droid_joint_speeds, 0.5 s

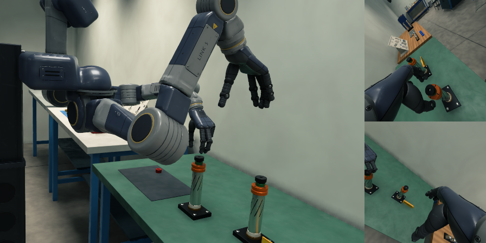R joints 80 94 -28 85 85 -115 3, 374 -461 462, 0 0 -100, 100 0 0, 96, tips 15 -12 123, 21 106 124, 4 106 125, -13 107 122, -28 104 102. L joints 3 89 -75 64 101 -71 -31, 495 -131 250, -1 0 -100, -1 100 0, 60, tips 16 -9 124, 24 -84 126, 6 -84 125, -10 -40 62, -22 -40 56. Torso joints 583. Base. Camera -161 -1034 549, 53 83 -19, 85 -53 8

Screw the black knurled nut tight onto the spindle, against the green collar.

[-0.01, 0.04, 0.01, -0.05, 0.01, -0.01, -0.01, 0.00, 0.000, 0.000, 0.000, 0.000, 0.000, 0.000, 0.000, 0.000, 0.000, 0.000, 0.000, 0.000, 0.000, 0.000, 0.000, 0.51, 0.22, 0.00, 0.80, -0.07, 0.15, 1.05, 0.37, 0.000, 0.000, 0.000, 0.000, 0.000, 0.000, 0.000, 0.000, 0.000, 0.000, 0.000, 0.004, 0.000, 0.000, 0.004, -0.014, 0.000, 0.000, 0.000]
